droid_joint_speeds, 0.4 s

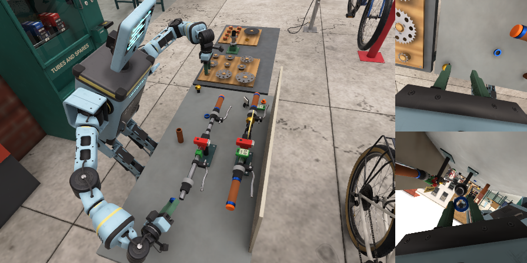R joints 100 65 -89 44 -7 98 26, 530 -474 150, 18 97 -18, -71 0 -70, 33. L joints 153 71 -111 114 -75 96 42, 430 378 221, 0 -1 -100, 1 -100 1, 46. Torso joints 389. Base. Camera 801 -831 987, -25 65 -72, 95 30 -6

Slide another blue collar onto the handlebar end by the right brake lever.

[-0.04, -0.12, 0.01, -0.13, 0.01, -0.01, -0.04, 0.79, 0.00, 0.00, 0.00, 0.00, 0.00, 0.00, 0.00, 0.58, 0.000, 0.000, 0.000, 0.000]
